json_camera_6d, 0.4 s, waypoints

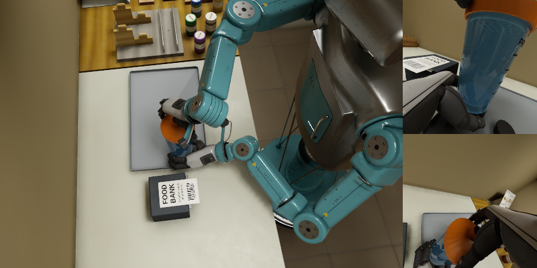R -68 -25 1034, 0 44 90, -71 -63 31, 93, tips 6 -10 122, 24 97 125, 5 97 125. L -66 48 1187, -60 -25 76, 69 -64 34, 66, tips 14 -8 124, 22 -87 125, 6 -90 125. Base. Camera 1119, 0 -44 -90
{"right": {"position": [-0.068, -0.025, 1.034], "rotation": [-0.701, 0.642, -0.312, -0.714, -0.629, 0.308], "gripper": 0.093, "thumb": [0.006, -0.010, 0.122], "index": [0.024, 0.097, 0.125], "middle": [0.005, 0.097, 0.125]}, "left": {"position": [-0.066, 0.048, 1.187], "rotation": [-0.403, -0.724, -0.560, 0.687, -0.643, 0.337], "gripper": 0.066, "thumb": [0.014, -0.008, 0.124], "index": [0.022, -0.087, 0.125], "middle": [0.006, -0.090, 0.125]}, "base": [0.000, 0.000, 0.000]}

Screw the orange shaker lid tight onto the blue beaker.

{"right": {"position": [-0.068, -0.025, 1.035], "rotation": [-0.711, 0.634, -0.305, -0.703, -0.641, 0.308], "gripper": 0.096, "thumb": [0.011, -0.012, 0.122], "index": [0.023, 0.105, 0.124], "middle": [0.005, 0.106, 0.125]}, "left": {"position": [-0.066, 0.050, 1.188], "rotation": [-0.410, -0.716, -0.564, 0.671, -0.656, 0.345], "gripper": 0.052, "thumb": [0.021, -0.051, 0.114], "index": [0.020, -0.057, 0.120], "middle": [0.005, -0.074, 0.122]}, "base": [0.000, -0.001, 0.000]}
